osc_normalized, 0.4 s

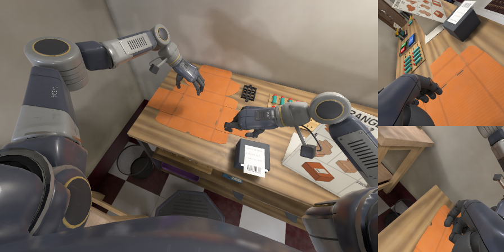R 351 -136 187, 10 18 -98, 7 98 19, 30, tips 16 16 107, 16 78 107, 6 44 74, -10 40 66, -21 39 60. L 583 56 145, 10 -3 -99, 27 96 0, 83, tips 15 2 124, 21 -96 125, 4 -96 125, -12 -97 122, -27 -93 108. Base. Head 6 59. Camera 101 6 632, 51 5 -86, 10 -99 0

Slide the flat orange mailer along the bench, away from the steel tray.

[0.002, 0.000, -0.001, 0.000, 0.000, 0.000, 0.38, 0.000, 0.000, 0.000, 0.000, 0.000, 0.000, 0.000, 0.000, 0.000, 0.000, 0.000, 0.000, 0.000, 0.000, 0.000, 0.045, 0.010, -0.467, 0.000, 0.002, -0.013, -0.73, 0.000, 0.000, 0.000, 0.000, 0.000, 0.000, 0.000, 0.000, 0.000, 0.000, 0.000, 0.000, 0.000, 0.000, 0.000, 0.000, 0.000, 0.000, 0.000, 0.000]
